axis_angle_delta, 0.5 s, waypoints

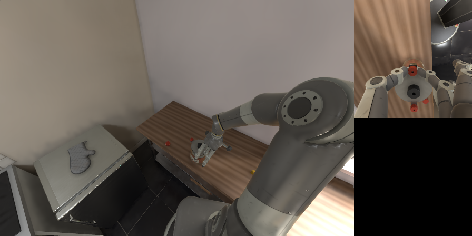R 462 27 182, 0 0 -100, -78 62 0, 21, tips 0 -24 176, 30 104 172, 0 20 178, -30 104 171. Base. Camera 21 171 883, 71 13 -69, 18 -98 0

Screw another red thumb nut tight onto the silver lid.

position: 0.0 0.2 -0.1; rotation: 0.00 0.00 -1.00 51.3; gripper: 0.6; thumb: 0.0 0.5 -0.2; index: 0.0 0.0 0.0; middle: 0.0 -0.8 -0.2; ring: 0.0 -0.1 0.0
base: 0.0 0.0 0.0
